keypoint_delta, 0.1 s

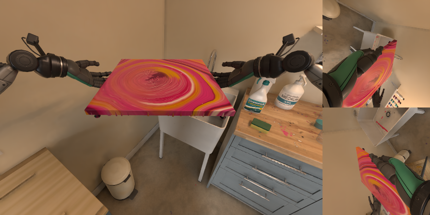R 189 176 482, -85 -14 51, 11 90 43, 15, tips 69 88 87, 30 114 118, 5 122 125, -19 114 119, -43 97 103. L -193 176 482, 86 -13 50, 11 -90 -43, 16, tips 69 -87 87, 30 -114 118, 6 -122 125, -19 -115 119, -42 -97 103. Base. Head 0 38. Camera 665, 0 62 79, 100 0 0

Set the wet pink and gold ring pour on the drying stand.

R500499500501505501500497498t500500500i500500500m500498501l500499500 L501500500499503502500495498t500500500i499501500m501503501l500500501 B494504507
